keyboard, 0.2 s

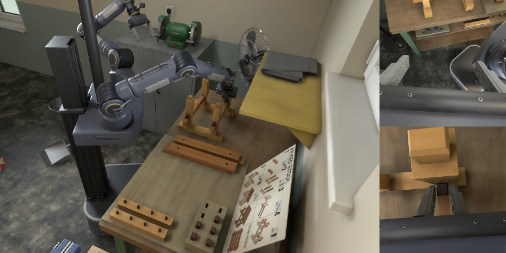R 262 807 1275, 17 89 42, 93 0 -38, 24. L -232 553 1532, 47 79 -39, -63 0 -77, 110. Base. Camera 928, 3 62 78, 100 -5 0

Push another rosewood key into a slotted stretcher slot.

R> z5
